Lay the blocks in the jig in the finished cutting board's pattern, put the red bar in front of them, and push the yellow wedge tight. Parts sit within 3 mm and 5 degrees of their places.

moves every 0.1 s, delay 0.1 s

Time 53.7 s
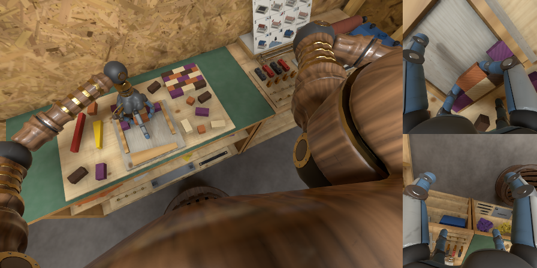C565 R664650311500600500400500509195t500390679i609500679m500609679r391500679e579590369 L416693361504599488410498457068t500544679i623500673m501457679r377500673e358616281

L501497498510500508500t500501500i497500502m500499500r504500502
L503495497506500510500t500501500
L502493496499500511500t500502500m500498500
L496494494496501510500t500502500i499500500m500498500
L488497491496500508500t500505500i504500498m500494500r495500498
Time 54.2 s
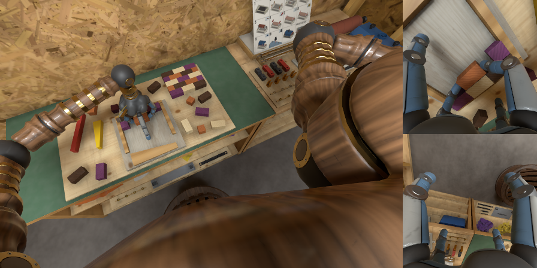C565 R664650311500600500400500509195t500390679i609500679m500609679r391500679e579590369 L417691361490599495411489457072t500546679i621500675m501455679r380500675e358615283

L481499489497500506500i514500491m499494499r486500492e496491503
L477501489497500505500t500504500i516500490m499495499r482500488
L481501492498500504500i516500489r484500489
L488503496t500514504i511500492r488500491
L492504498t500519505i508500493m500501500r492500494
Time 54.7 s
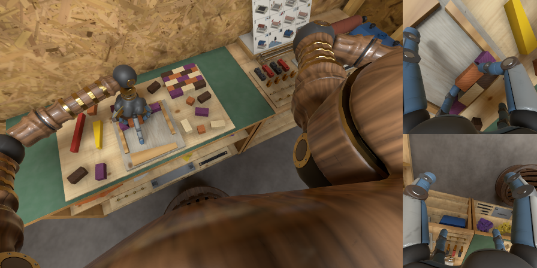C565 R664650311500600500400500509195t500390679i609500679m500609679r391500679e578590369 L409689356478597490412476458071t500538674i637500665m500447679r362500664e356610285

Lt500522506i505500496
Lt500524507r498500498
Lt500522506i502500499
Lt500524506r499500499
Lt500525506r496500496
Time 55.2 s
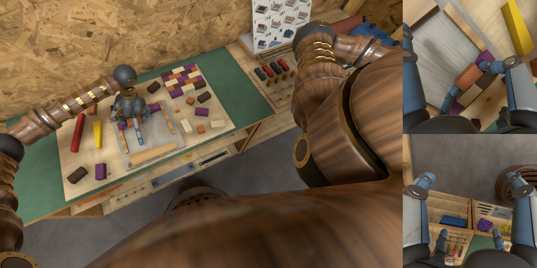C565 R663650311500600500400500509195t500390679i609500679m500609679r391500679e578590369 L408689356477597489413475458076t500544676i646500658m500448679r356500660e356610285

Lt500526506r496500496
Lt500526505
Lt500525505
Lt500523504r496500496
Lt500511503
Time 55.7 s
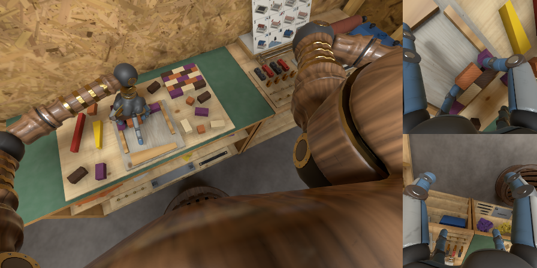C565 R663650312500600500400500509195t500390679i609500679m500609679r391500679e577590370 L407688357475596488414472458094t500561680i645500659m500448679r357500660e356609287

Lt500497501
Lt500490501
Lt500486500
Lt500483499
Lt500481498
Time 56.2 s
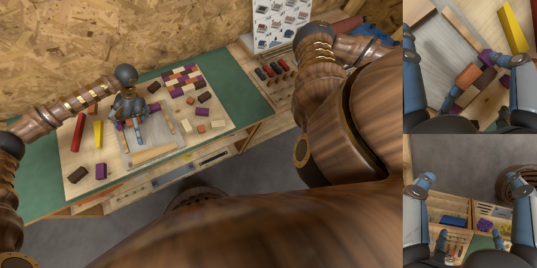C565 R664650312500600500400500509195t500390679i609500679m500609679r391500679e578590369 L407688357474596488414471458103t500571682i645500659m500448679r357500660e356609287

Lt500478498
Lt500476497
Lt500474496
Lt500473495
Lt500474495
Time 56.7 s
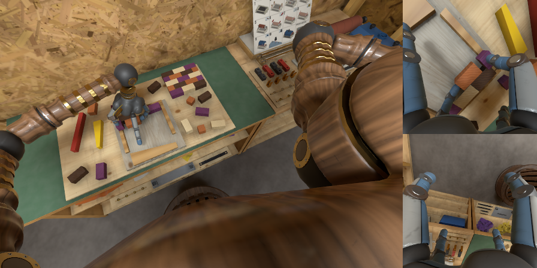C565 R664650312500600500400500509195t500390679i609500679m500609679r391500679e578590370 L406688357473596488414471458095t500563681i645500659m500448679r357500660e357609287

Lt500478496
Lt500497500
L499501498t500506502
L502497498501500499500t500512503
L505493499500500500500t500515504
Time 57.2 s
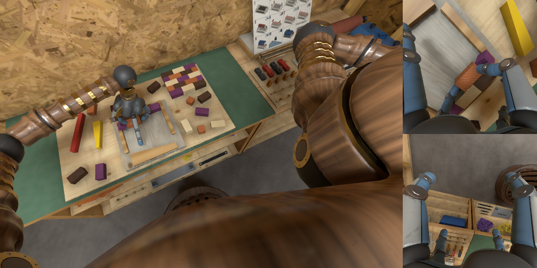C565 R664650311500600500400500509195t500390679i609500679m500609679r391500679e579590369 L407690356477597489413474458066t500534674i645500659m500448679r357500660e356610284

L505491500t500515504
L502488500t500511503
L495482497502500496500t500504501
L487478494504500491500e478493478
L479483489507500484500e465487461
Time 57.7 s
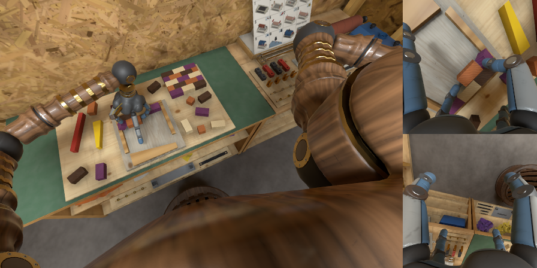C565 R664650311500600500400500509195t500390679i609500679m500609679r391500679e579590369 L408684356478597490412476458085t500553679i645500659m500448679r357500660e355608284

L476489488509500481500e461485451
L483494491506500487500e476490467
hold
hold
hold
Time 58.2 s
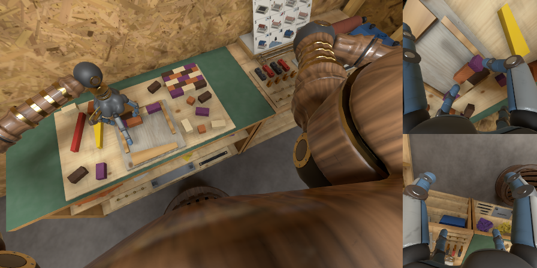C565 R664650312500600500400500509195t500390679i609500679m500609679r391500679e580590370 L401679353500600500410500457084t500552679i645500659m500448679r357500660e342603268

hold
hold
hold
hold
L499500499
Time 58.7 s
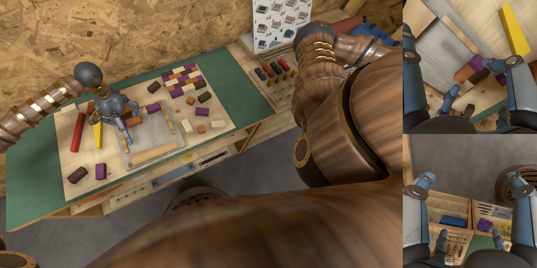C565 R664650311500600500400500509195t500390679i609500679m500609679r391500679e579590369 L401679353500600500410500457084t500552679i645500659m500448679r357500660e341603267

L499500499
hold
hold
L500505498501500499500
L501511499501500497500
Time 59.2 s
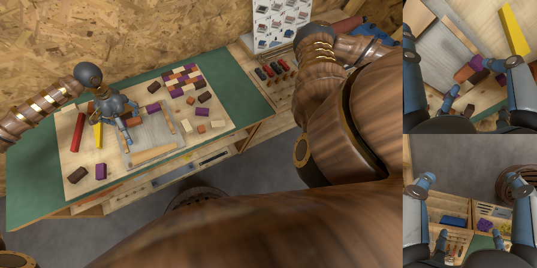C565 R664650311500600500400500509195t500390679i609500679m500609679r391500679e579590369 L401679353500600500410500457084t500552679i645500659m500448679r357500660e341603267

L503513500
L504511500501500499500
L504508501
L504505501
L506503501
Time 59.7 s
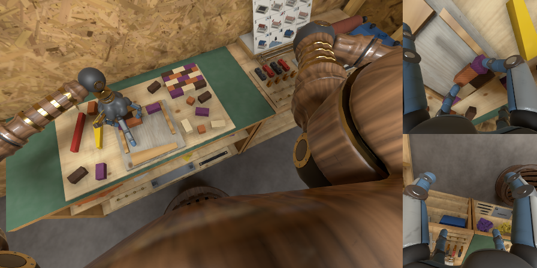C565 R664650311500600500400500509195t500390679i609500679m500609679r391500679e579590369 L403685354503600501410503457084t500552679i645500659m500448679r357500660e343607266

L507502502
L509502503
L509502503
L509503503t500499500
L508503503
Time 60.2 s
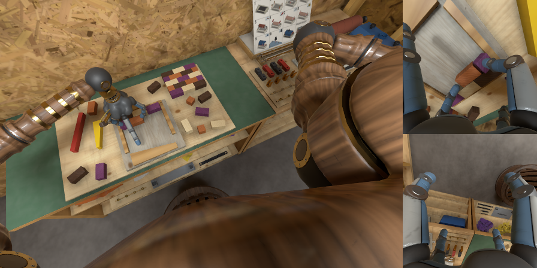C565 R664650311500600500400500509195t500390679i609500679m500609679r391500679e579590369 L407686356503600501410503457084t500552679i645500659m500448679r357500660e345608269

L505502501
L502501500
hold
L501501499
hold
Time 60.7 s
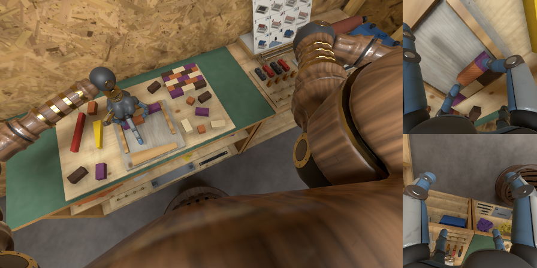C565 R664650311500600500400500509195t500390679i609500679m500609679r391500679e579590369 L409687357502600501410502457084t500552679i645500659m500448679r357500660e347609272

hold
L503501500497500506500t500499499
L505501501494500513500e517486538
L506502502492500516500
L503504501493500516500
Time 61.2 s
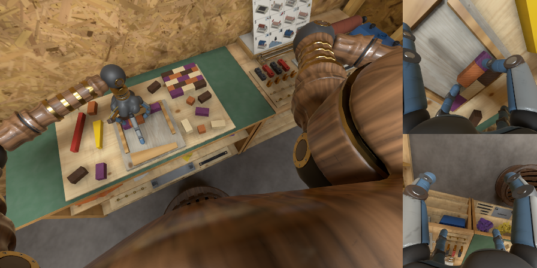C565 R664650311500600500400500509195t500390679i609500679m500609679r391500679e579590369 L411688357489599495410488457083t500551678i645500659m500448679r357500660e350606280

L498504498495500511500t500500501
L493502497497500506500
L491501496499500503500
L493501496500500502500
L495500497
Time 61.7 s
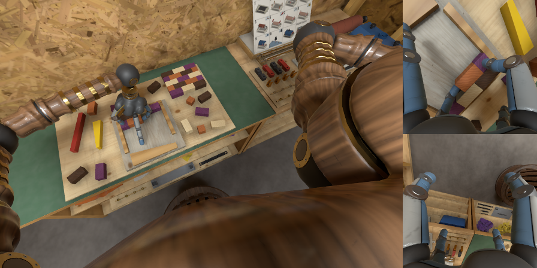C565 R664650311500600500400500509195t500390679i609500679m500609679r391500679e579590369 L408689356475596488414472458084t500551679i645500659m500448679r357500660e356603290

L497500498
L498500499499500501500
Lm499504500
hold
Lm499505500
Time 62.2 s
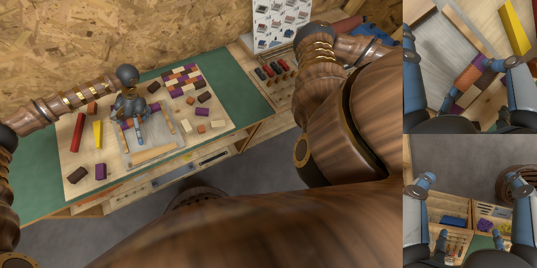C565 R664650311500600500400500509195t500390679i609500679m500609679r391500679e579590369 L407689356474596487414471459086t500551679i645500659m500445679r357500660e356603290

L499500498t500496499m500503499r497500497
L502500500t500491499m500502499
L506496502500501500500t500488500m500501499
L506480506500503499500t500489501
L505466512500506497500t500499500m500502500e499480510
L508471530500516493500t500496497i499500500m500514497r498500498
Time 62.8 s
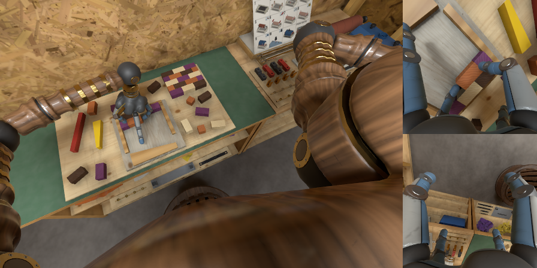C565 R664650311500600500400500509195t500390679i609500679m500609679r391500679e579590369 L409686358474596487413471460073t500539679i645500659m500447679r358500661e357601291

L513484549500527489500t500497500i501500499m500502500r496500496
L516494559501533487500t500497501m500504501
L516497561502534487500t500498501m500505501
L515499561504534488500t500498500m500511500e524493523
L515501560507534489500t500498500m500512500e526495523
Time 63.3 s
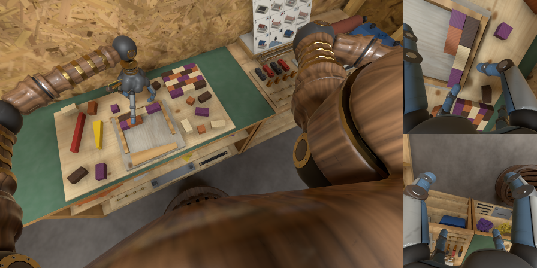C565 R664650311500600500400500509195t500390679i609500679m500609679r391500679e579590369 L417678384489599496401489506062t500536679i644500660m500454679r359500662e364594302

L515506558508533490500t500490497i501500499m500511496r497500497e529501520
L514514553509531492500t500499500i502500498m500501500r495500495e533506520
L510525539508522494500t500501500m500501500r495500495
L505532522505512497500t500495497i500501500m500511496r497500497
L501525508504505499500t500502501i503500497m500499501r494500495
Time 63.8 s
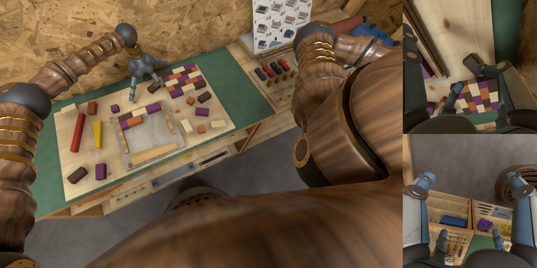C565 R664650311500600500400500509195t500390679i609500679m500609679r391500679e579590369 L425684413506600507419501559047t500532678i643500660m500465678r360500663e380594313

L500510501503502500500t500500501i503500497m500500501r494500495
Lt500505502i504500496m500495503r495500496
Li505500496r497500497
hold
L500500499i503500497
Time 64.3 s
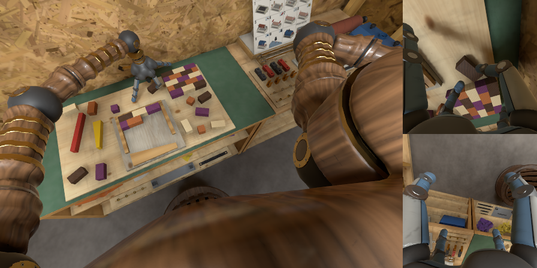C565 R664650311500600500400500509195t500390679i609500679m500609679r391500679e579590369 L425691416508599510422500563046t500533678i643500660m500467678r355500659e383598313

L500501499
L499508499
L499516500
L499514499500499499500
L499506499
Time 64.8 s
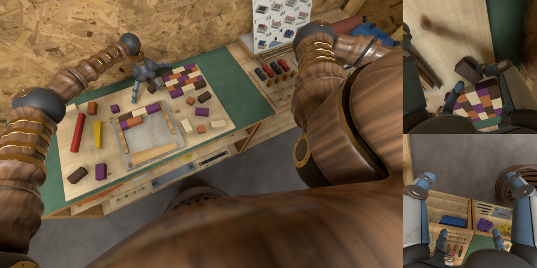C565 R664650311500600500400500509195t500390679i609500679m500609679r391500679e579590369 L425695416508599510422500563047t500533678i646500657m500467679r354500657e385600313

hold
hold
hold
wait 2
L500498499
hold
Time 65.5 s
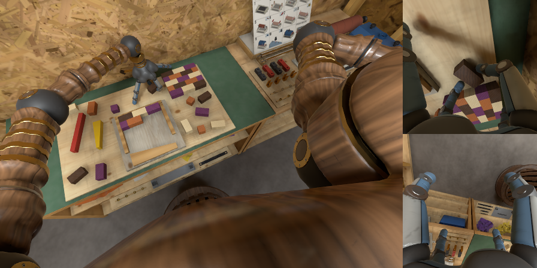C565 R664650311500600500400500509195t500390679i609500679m500609679r391500679e579590369 L425696416508599510422500562047t500533678i646500657m500467679r354500657e385601313

hold
L500499498
hold
Lt500499500m500502500
L500500498t500493500m500507500
L500501498t500489500m500511500
Lt500489500m500512500
Lt500499500m500502499
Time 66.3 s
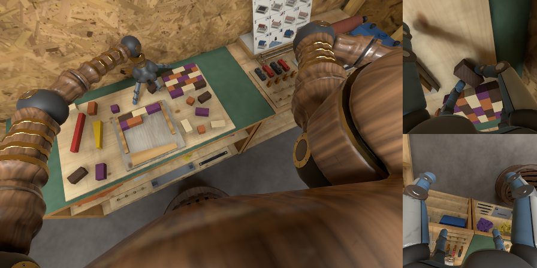C565 R664650311500600500400500509195t500390679i609500679m500609679r391500679e579590369 L425697416508599510422500562035t500527679i646500657m500472679r354500657e385601313

Lt500497497i497500503m500508495r503500503
Lt500492494i493500506m500514491r507500506
Lt500488493i493500506m500517491r507500506
L499497499i492500506m500515492r508500506
L499481498500501500500i492500506r508500506e496489502
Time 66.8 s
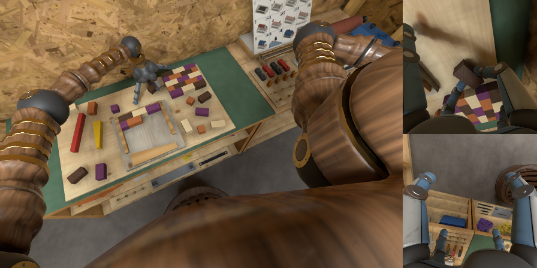C565 R664650311500600500400500509195t500390679i609500679m500609679r391500679e579590369 L425697416508599510422500562031t500525678i641500662m500475678r360500662e385601313

L500462495t500489495i492500506r508500506e487481501
L501457480500504500500i492500505r508500505e474483492
L502463462500508500500i492500505r508500505e465489483
L502476448500511500500i492500505r508500505e461495475
L503488440499513500500i492500505r508500505e464501472
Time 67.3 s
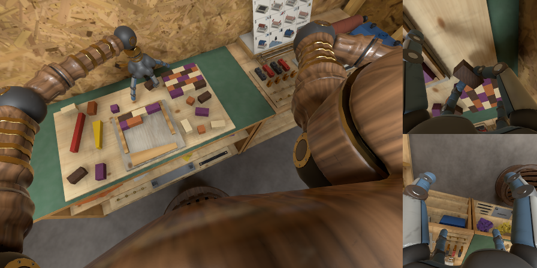C565 R664650311500600500400500509195t500390679i609500679m500609679r391500679e579590368 L426681408508599510426499567030t500525678i629500670m500475678r372500671e373594309

L504496437498514500500i493500504e468504471
L505499436498514500500e471505470
L505501436499514499500e474506470
L505502437499514499500e476505470
L504508446498512499500i498500501e483506476
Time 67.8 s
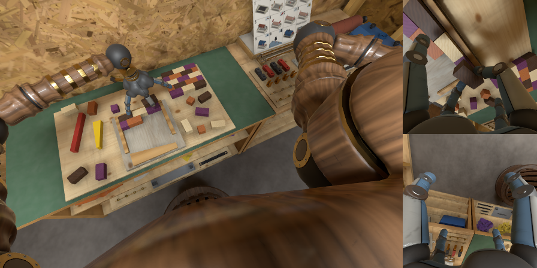C565 R664650311500600500400500509195t500390679i609500679m500609679r391500679e579590369 L429678376510599509444498583030t500525678i620500676m500475678r379500675e354595291

L503513458498509499500
L501512475499506500500
hold
L500501498
L500500499
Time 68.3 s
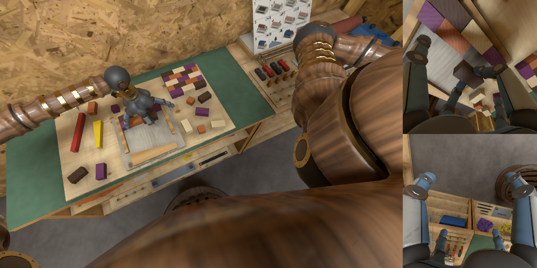C565 R664650311500600500400500509195t500390679i609500679m500609679r391500679e579590369 L431683358511599507457499590030t500525678i619500676m500475678r379500676e348598282

hold
hold
L498510498500498500500t500490495m500513494
L497520498500497500500t500492496i499500500m500510495
L497521498t500494497m500508497
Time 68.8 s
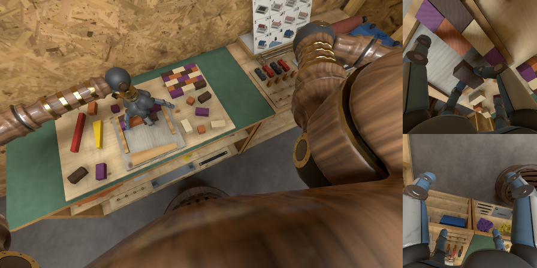C565 R664650311500600500400500509195t500390679i609500679m500609679r391500679e579590369 L430686358511599506455500590031t500525678i618500676m500475678r379500676e348599282

L496516499i499500500m500507497
L497509498t500495498i499500500m500506498r500500499
L497504497t500496498i501500499r499500499
L497501498i503500498m500505498
Lt500497499i505500498
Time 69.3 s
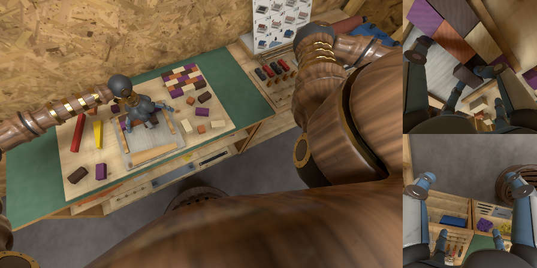C565 R664650311500600500400500509195t500390679i609500679m500609679r391500679e579590369 L429693358511599506455500589032t500525678i617500676m500474679r379500675e349603280

Li506500497r498500498
L499499499501500500500i505500497r497500498
Li504500498m500505498r496500498
Li504500498r496500498
L500499498500500501500t500498499i502500499m501503499r498500499
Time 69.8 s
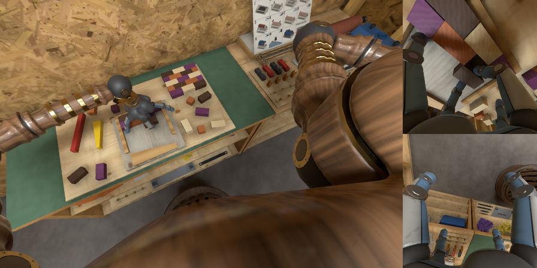C565 R664650311500600500400500509195t500390679i609500679m500609679r391500679e579590369 L429693358511599507455499589032t500526679i625500672m500474679r375500673e349603280

L502498497498501507500t500499500i499500500m500501500r501500500
L503497495499502514500t500501500i497500501m500499500r503500501
L504494495509501515500t500501500i498500501m500499500r502500501
L503492496519500513500t500502500m500498500
L499494501520500510500t500503500m500498500
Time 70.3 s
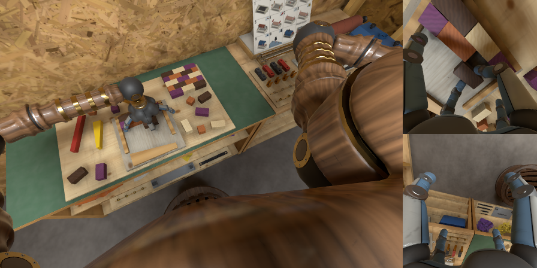C565 R664651311500600500400500509195t500390679i609500679m500609679r391500679e579590368 L429691357493599514457484589035t500527679i624500673m500472679r377500673e351600286

L495497508516500508500t500506500i504500498m500495500r496500498
L491500516512500505500i512500493m500495499r487500492
L489502519509500504500i514500491m500496499r485500490
L490502513505500503500i514500490m501498499r486500490
L493501506i511500492m504503498r490500492
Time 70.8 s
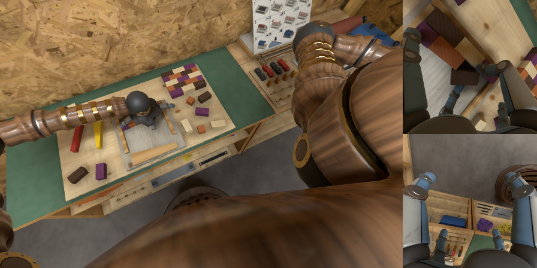C565 R664650311500600500400500509195t500390679i609500679m500609679r391500679e579590369 L426690364482591537460459582054t500533679i635500666m496459680r364500665e351600286

Li508500494m505508497r493500494
Lm506511497
Li501500499m507513497r497500498
Li501500499m508515496
L496500500m509517496
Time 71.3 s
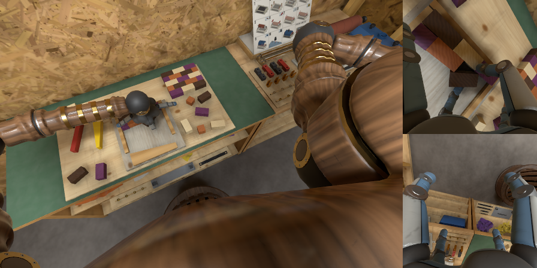C565 R664650312500600500400500509195t500390679i609500679m500609679r391500679e578590369 L425690365482591538460458582057t500533679i645500659m495457680r354500657e351600286

L499500495i502500498m509518495
L503499489m510520494
L504499484m511518494
L502499480m509514495
L497499479i503500497m507508497
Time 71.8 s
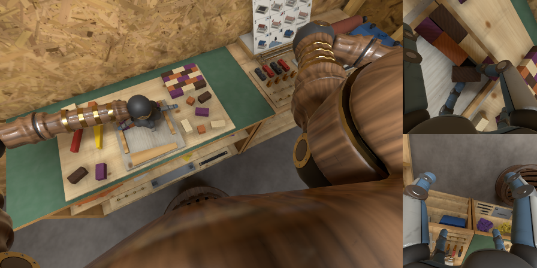C565 R664650311500600500400500509195t500390679i609500679m500609679r391500679e579590369 L427690360482591538460458581041t500533679i644500660m502472677r354500657e351601285

L491500480m504504498
L484500485m502500499
L479500491m496494502
L479500500m498491503
L482499507m497491503
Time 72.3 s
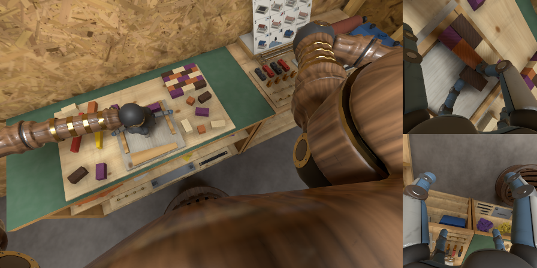C565 R664650311500600500400500509195t500390679i609500679m500609679r391500679e579590369 L420690353481590538461457581041t500533679i644500660m505473676r354500657e346600278

L490499510m496495502
L498500512m496501500
L502500513m496506499
L503500512501500500500m495511498
L502500505m494516497
